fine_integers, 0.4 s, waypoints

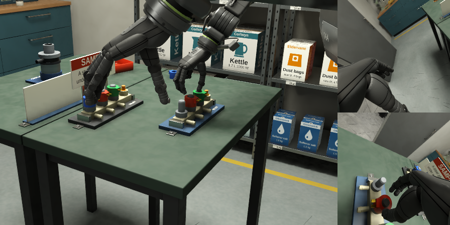R 427 -202 99, 0 0 -100, 90 45 0, 35, tips 13 16 104, 20 63 106, 5 64 105, -8 34 55, -18 33 50. L 505 332 261, 0 0 -100, -100 0 0, 81, tips 13 10 103, 18 -89 104, 3 -90 105, -11 -90 102, -24 -88 86. Base. Camera 410 847 447, 7 -93 -37, -100 -8 2
42689,-20230,9875,-16508,-26669,16,3522,1265,1559,10437,1998,6277,10558,538,6405,10534,-817,3400,5536,-1784,3274,5011,50496,33206,26113,22222,-22206,-23,8060,1264,1035,10330,1774,-8906,10424,338,-8956,10524,-1054,-9009,10211,-2367,-8789,8573,0,0,0

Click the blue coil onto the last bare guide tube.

42839,-20644,10681,-17867,-25754,28,4722,1263,710,10514,1995,7169,10558,529,7197,10544,-902,3401,5534,-1810,3277,4982,50509,33208,26061,22225,-22207,-27,8060,1264,1035,10330,1774,-8906,10425,338,-8956,10524,-1054,-9009,10211,-2367,-8789,8573,13,34,2
